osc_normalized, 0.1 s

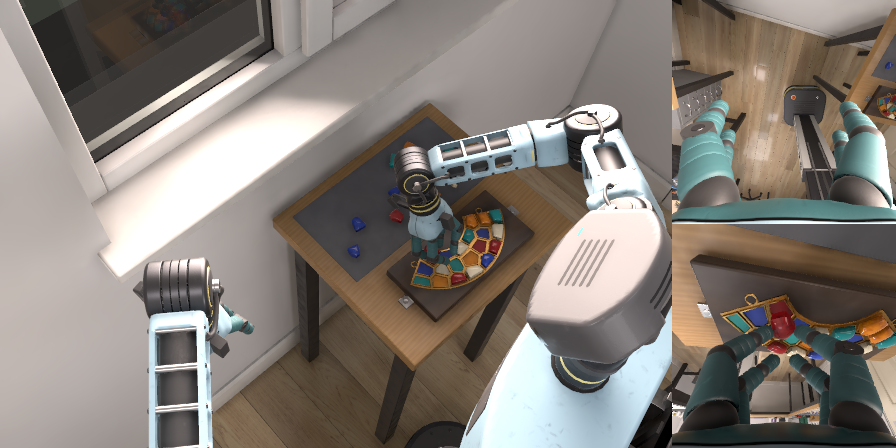R 335 -274 62, -41 1 -91, -3 -100 1, 20, tips 18 -18 131, 19 18 131, -19 14 130, -19 -12 130. L 457 220 390, 0 0 -100, 0 -100 0, 112, tips 19 66 131, 19 -66 131, -19 -66 131, -19 66 131. Base. Camera 131 406 1366, 27 -41 -87, -81 -58 2

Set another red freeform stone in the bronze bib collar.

[-0.002, -0.001, -0.014, 0.000, 0.000, 0.000, 0.90, 0.000, 0.000, 0.000, 0.000, 0.000, 0.000, 0.000, 0.000, 0.000, 0.000, 0.000, 0.000, 0.000, 0.000, 0.000, 0.000, 0.000, 0.000, -1.00, 0.000, 0.000, 0.000, 0.000, 0.000, 0.000, 0.000, 0.000, 0.000, 0.000, 0.000, 0.000, 0.000, 0.000, 0.000]
